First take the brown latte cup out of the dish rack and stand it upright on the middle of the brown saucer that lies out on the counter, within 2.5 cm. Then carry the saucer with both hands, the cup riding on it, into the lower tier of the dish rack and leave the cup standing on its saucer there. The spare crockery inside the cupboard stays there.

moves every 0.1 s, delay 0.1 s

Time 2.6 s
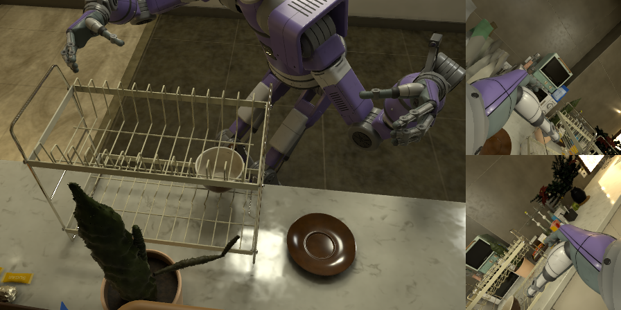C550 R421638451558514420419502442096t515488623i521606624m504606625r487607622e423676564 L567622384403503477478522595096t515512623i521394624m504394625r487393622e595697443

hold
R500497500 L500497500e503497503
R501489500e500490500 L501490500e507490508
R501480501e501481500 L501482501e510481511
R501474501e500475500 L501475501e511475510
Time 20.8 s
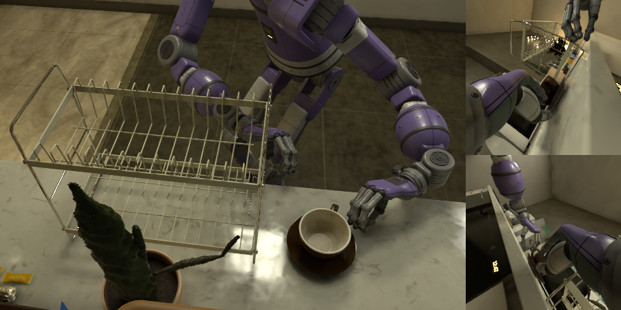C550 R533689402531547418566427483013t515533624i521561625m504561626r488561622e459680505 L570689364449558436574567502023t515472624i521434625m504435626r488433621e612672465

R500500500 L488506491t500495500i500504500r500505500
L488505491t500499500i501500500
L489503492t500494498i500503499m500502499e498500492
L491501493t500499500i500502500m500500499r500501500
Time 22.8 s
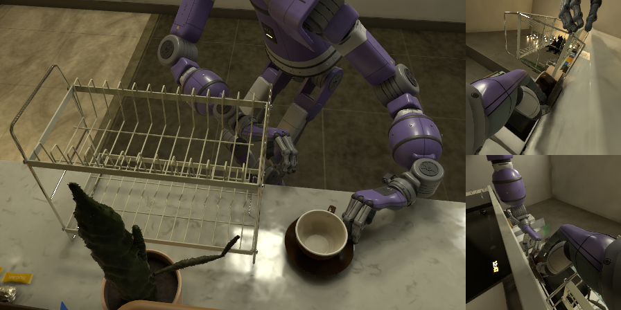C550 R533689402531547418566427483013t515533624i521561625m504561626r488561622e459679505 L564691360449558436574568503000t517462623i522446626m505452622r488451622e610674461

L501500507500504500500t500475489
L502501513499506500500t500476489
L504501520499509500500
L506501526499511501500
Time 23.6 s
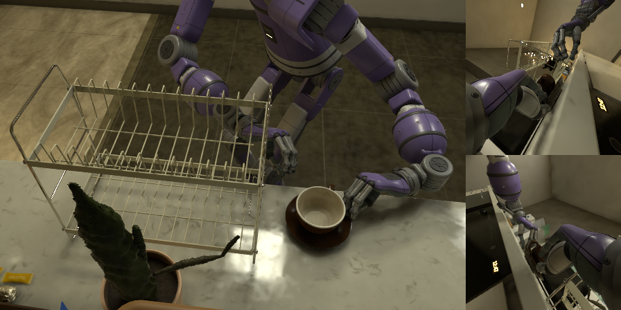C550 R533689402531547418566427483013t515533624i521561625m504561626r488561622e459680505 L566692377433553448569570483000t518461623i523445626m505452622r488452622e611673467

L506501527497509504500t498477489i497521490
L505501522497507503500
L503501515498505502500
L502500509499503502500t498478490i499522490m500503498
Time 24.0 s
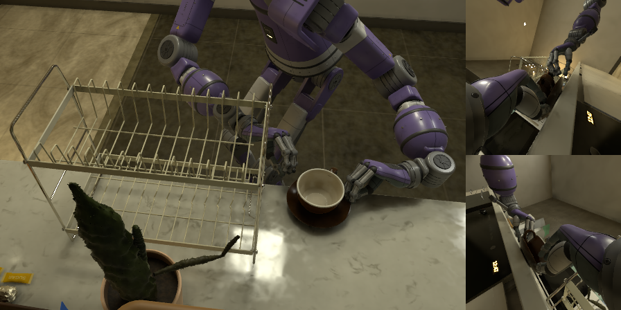C550 R533689402531547418566427483013t515533624i521561625m504561626r488561622e459679505 L568692386426548452564573474000t517461623i519445626m504452623r488452622e611674470

hold
hold
hold
R505503495500501500500 Lt496478490
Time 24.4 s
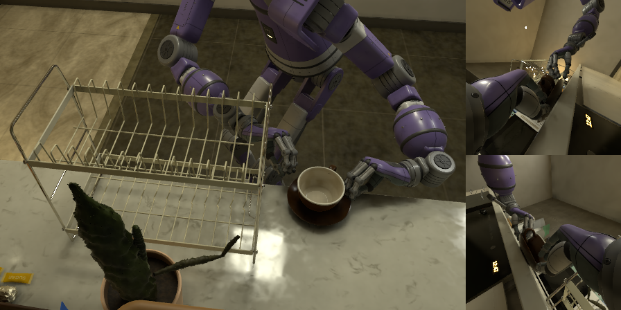C550 R533689402531547418566427483013t515533624i521561625m504561626r488561622e459679505 L568692387425547453562573474000t517461623i521445626m504452622r488452622e611674471

R509505490500502500500
R511506487
R510506486500501500500 L500500501
R508504487
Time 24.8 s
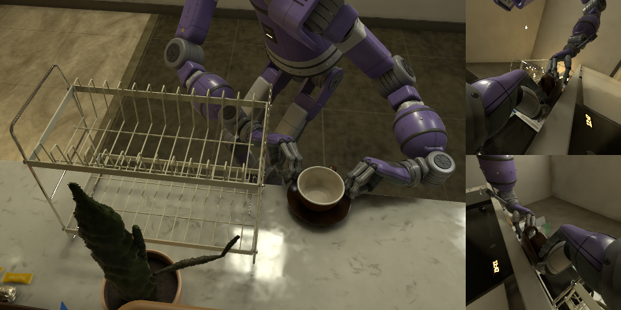C550 R537691397530547417566427482013t515533624i521561625m504561626r488561622e466681502 L568692387425547453562574474000t517461623i521445626m504452622r488452622e611674471

R507502490
R504500494
R502500498 Lt495478490
hold
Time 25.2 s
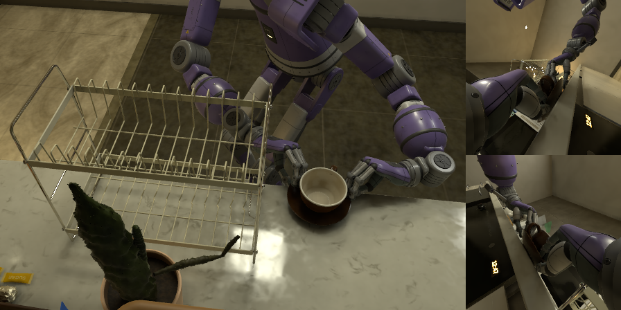C550 R538692394530547417566427482013t515532624i521561625m504560625r488561622e469680500 L568692387425547453562574474000t517461623i521445626m504452622r488452622e611674471

Rt500501500m500502500
Ri500498500m500498500r500497500
Ri500496500m500496500r500494500
Ri500496500m500496500 Lt494478490m500503498
Ri500495500m500495500r500494500
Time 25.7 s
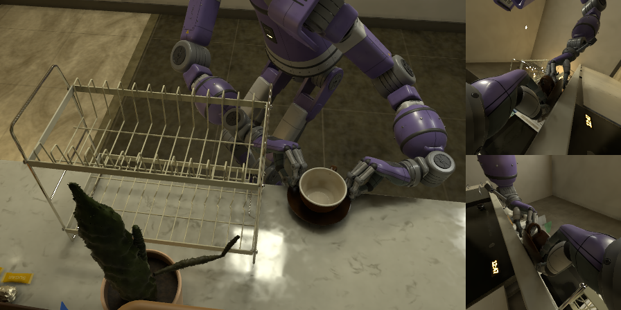C550 R538692394529547417566427482009t515532624i521557625m504556625r488556622e469680500 L568692387425547453562574474000t517461623i521445626m504453622r488452622e611674471

Ri500495500m500495500r500495500
Ri500495500m500495500
Rt501504499i500499499m500500499r500496500
Rt502513496i499495497m500499498
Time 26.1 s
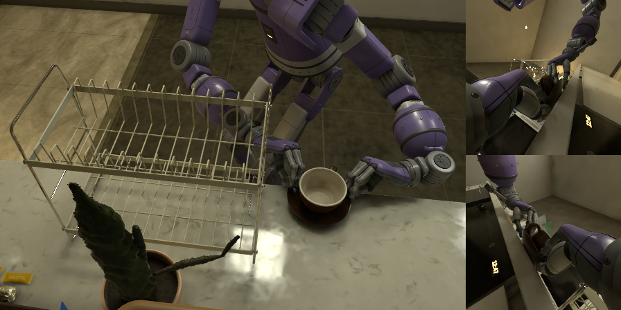C550 R538692394529547417566427482004t515532624i521553625m504551625r487551622e469680500 L568692387425547453562574474000t517461623i521445626m504453622r488452622e611674471

Rt503524491i499490495m500496497 Lt493478490m501504498
Rt502525491i499488495
Rt502525490i499486494m500496498
Rt502525489i499484492
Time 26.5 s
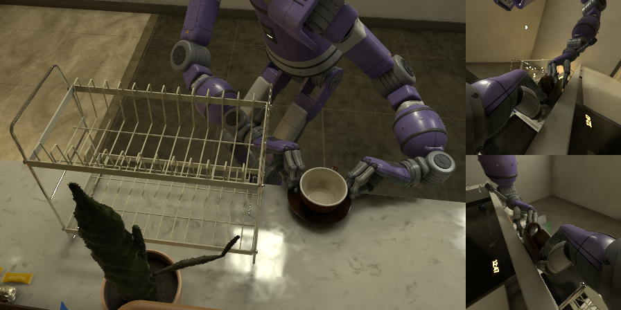C550 R538692394529547417566427481000t516537624i520553625m504549623r487549622e469680500 L569692387425547453562574474000t516462623i521446626m505453622r488452622e611674471

Rt502526489i500482492m501495498r500498500 Lm500502499
hold
R501498500
R501495500 L499497500500500500500
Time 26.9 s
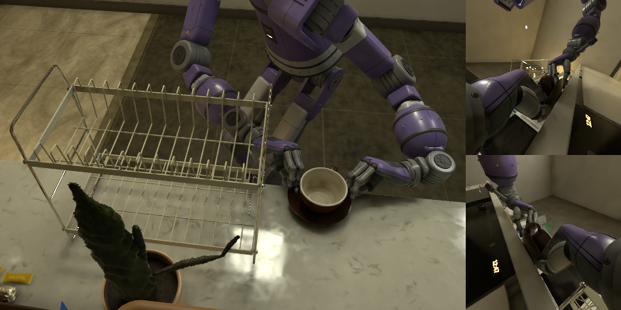C550 R538692394529547417566427481000t515537624i517551624m505548623r487547622e469680500 L569692387425547453562574474000t516462623i521446626m504453622r488452622e611674471

R501492499 L499493500500499500500
R501489499 L499489501499499499500t492478490m500503498
R501488500t501526488 L499487502499498499500
R501489501 L499489501
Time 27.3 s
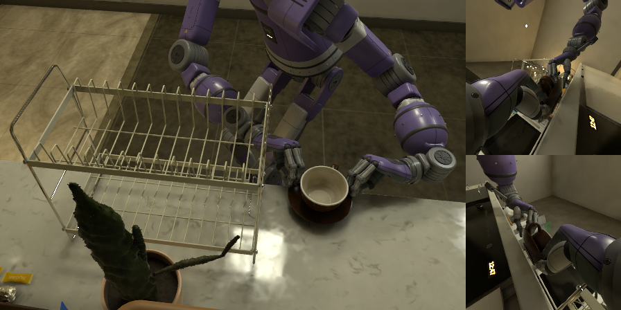C550 R538689394529548417566427481000t515537624i517551624m505548623r487547622e467679499 L568688387427547451564573476000t516462624i521446626m504453622r488452622e611673473

R501491500 L499491501500499500500
R501494500
R501496500
Rt500526488m500495497
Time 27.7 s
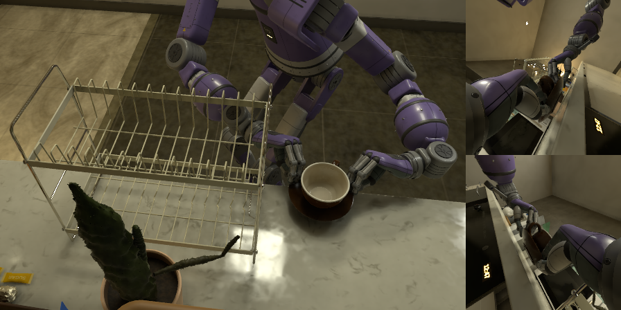C550 R538687394529548417566427481000t515537624i517552624m505548623r487547622e466678499 L568686387427547450564573477000t516462624i521446626m504453622r488452622e612673474

hold
R500498501 L499498501499501500500t491477489
R499496505500501500500 L498496505
R498493511500502500500 L496494510
R496489520499503500500t499526488i503483492 L494490517500502500500e504494514
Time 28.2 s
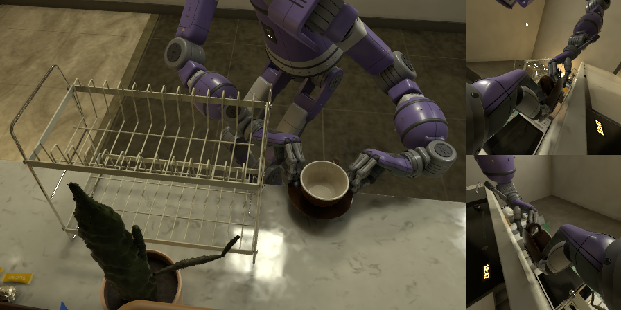C550 R538685396528548417565427480000t515537624i517552624m504548623r487547622e464678500 L568685389427547450564574476000t516462624i521446626m504453622r488452622e612673476

R494486528499505500500 L492486522500503500500e505492517
R493483535500507500500 L489483527499504499500e504492521
R492481540500508500500e477504523 L487481531499505500500e502493523
R491480543500509500500 L485481533499506500500e502492522
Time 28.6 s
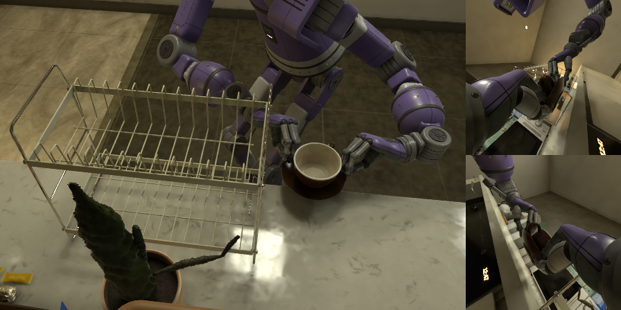C550 R534679409521547414563427475000t515537624i518552625m504548623r487547622e456680509 L564679400425547453563573473000t515463624i521447626m504453622r488452622e613670485

R489480543500511500500 L482482532500507500500
R486482542500512500500t498526489i501484493m500495497 L478484529500508500500
R481485540500512500500 L472486527500508500500
R473489534499512501500e491508533 L464490522499508500500e499499504
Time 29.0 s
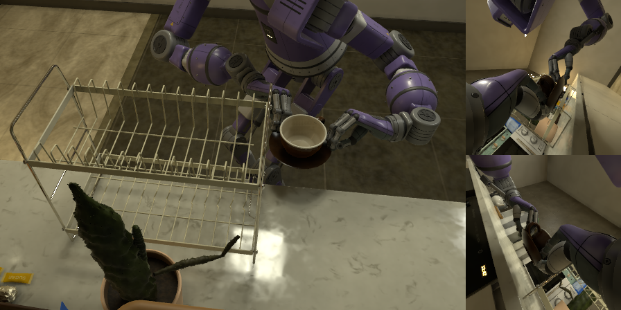C550 R528672426507548412558427465000t516536624i521552625m504547622r487547622e451684521 L555672412421547461560573468000t515463624i521448625m504453621r488452622e613668492

R467493528499512501500t496527487i498487494m501497498e488504533 L458494516499509500500i498518491
R462497517500509500500i498488495 L455497508499508500500
R458499507500506500500 L454499501500506500500
R455499498t496526488i500485493m500495498 L453499495
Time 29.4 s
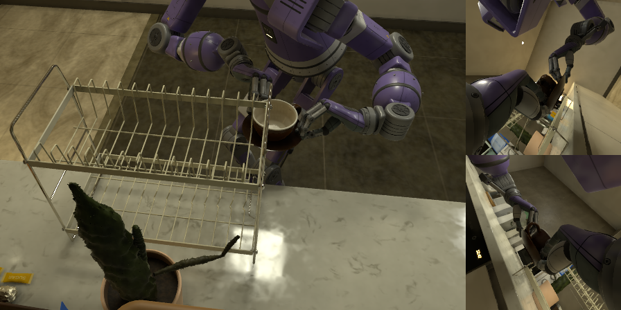C550 R512671434495547412553427458000t516537624i521552625m505548622r487547622e445683534 L537671416417547469556574462000t514464624i521448625m504454621r488452622e612670487

R455499491500500500500 L454500492499500500500e496511474
R455499485500497500500i496489495m500496498 L456500489499497500500e496509475
R455500482500495501500t495530487i493495498m500499500 L459499486499495500500
R456499478500493501500i495493497 L461499485499493500500
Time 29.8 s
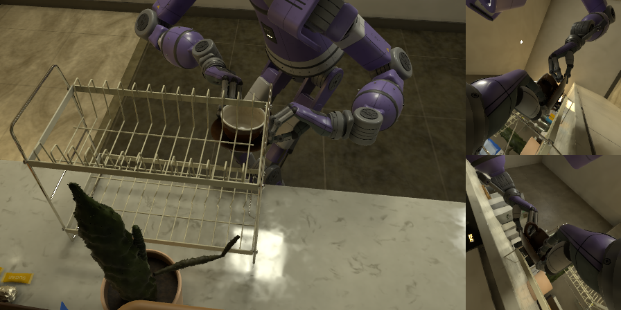C550 R494671429497547412554427459000t514536624i522552625m504547623r487547622e435675539 L519671412418547467557574463000t514464624i521449625m504453621r488452622e610674477

R457499476500492500500t498528488i498487494m501496498 L463500484500492500500
R458499473500490500500t499526488i498485493m501495497 L465500483500490499500e496504473
R460499471500489500500 L466500482499489499500t494474489i498517492e499499470
R462499470500489501500 L468500482499488500500e501494466
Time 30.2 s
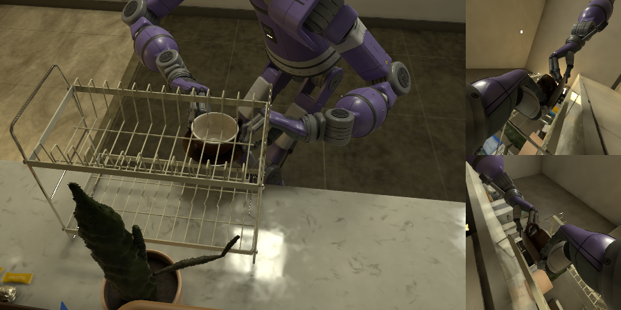C550 R477671418509547412559427467000t513536624i518552625m504548623r487547622e428666535 L504671405423547456562573471000t514464624i521448625m504453621r488452622e608677466

R463498469500488501500i501484493 L469499481499487500500e504485457
R470499472500489500500 L475500483499489499500e510471448
R476499476500491500500t499527488i500485493m501494497 L480498486499491500500e512449434
R480500478500491500500i497489495m501495497 L482499488499491500500e505442429
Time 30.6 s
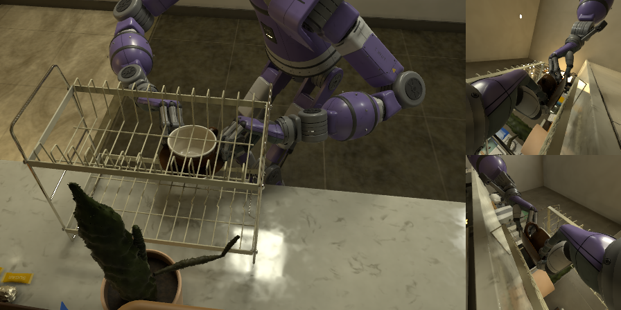C550 R464671406523547415564427477000t515536624i523551625m504547623r487547622e427659524 L493670397431547445565574482000t514464624i522448625m504453622r488452622e611665445

R479500475500491501500 L481500486499491500500e490453436
R477502472500490501500i499488494 L479503483499489499500e478470446
R480504472500490501500 L481505482499490499500
R485508478500493500500 L487509484499492499500
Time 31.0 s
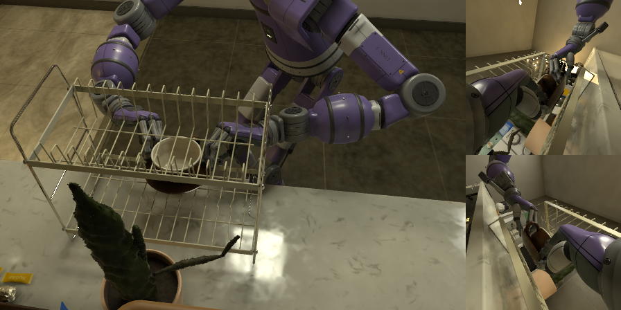C550 R455672396535547419567427486000t515536624i522552625m505548623r487547622e433654507 L485671391439547436567574491000t514464624i522448625m504453621r488452622e605652424

R492510486500496500500 L492510489499495499500
R497511494i498489495m500493496 L497511495
R499509498 L499509499
R501505500501500501500
